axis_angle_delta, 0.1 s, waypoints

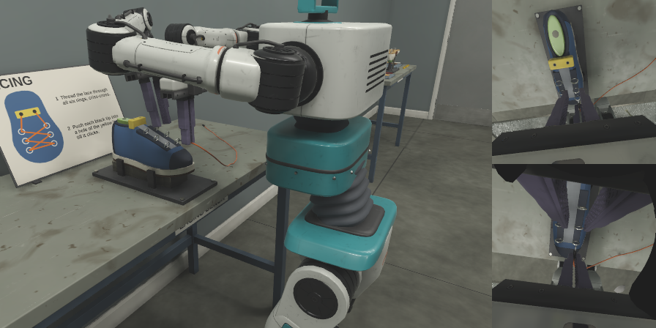R 383 63 992, -3 0 -100, -3 -100 0, 6. L 469 69 1030, -22 0 -98, -2 -100 0, 28. Base. Camera -227 812 1301, 46 -81 -37, -86 -50 1

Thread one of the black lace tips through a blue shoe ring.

right position: 0.9 0.1 -0.2; rotation: 0.64 -0.69 -0.34 0.3; gripper: 0.0
left position: 0.5 -0.1 0.2; rotation: 0.32 -0.94 0.06 0.8
base: 0.0 0.0 0.0
